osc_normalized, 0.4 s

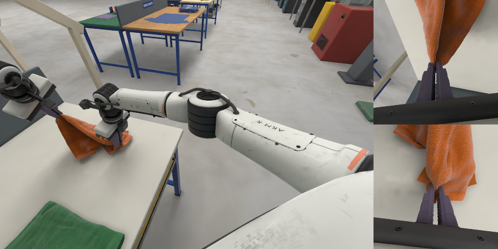R 616 70 855, 19 18 -97, 75 -66 2, 8. L 740 242 976, 51 7 -86, -70 62 -36, 4. Base. Head -24 46. Camera 144 -33 1362, 64 -29 -72, -41 -91 0

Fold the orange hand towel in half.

[-0.054, -0.074, 0.291, -0.053, -0.010, -0.001, 0.92, -0.011, -0.062, 0.188, -0.032, 0.034, -0.013, 1.00, 0.000, 0.000, 0.000, 0.000, 0.000]
